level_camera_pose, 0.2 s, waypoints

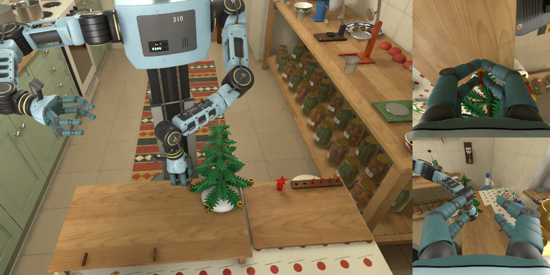R -342 469 602, 96 20 -17, -18 0 -98, 50, tips 19 -33 131, 19 33 131, -19 33 131, -19 -33 131. L -96 784 636, 14 99 -4, 20 1 98, 0, tips 19 5 129, 19 -5 128, -19 -10 131, -19 9 130. Base. Camera 948, -2 67 74, 100 2 0
R415617400596520483482500402050t500500500i500500500m500500500r500500500 L476696409514599496520501598000t500500500i500500500m500500500r500500500 B500500500

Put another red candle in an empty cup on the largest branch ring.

R415617400596521483483500402050m500499499 L476696409515599496520501598030t500519503i500482503m500489501r500512500
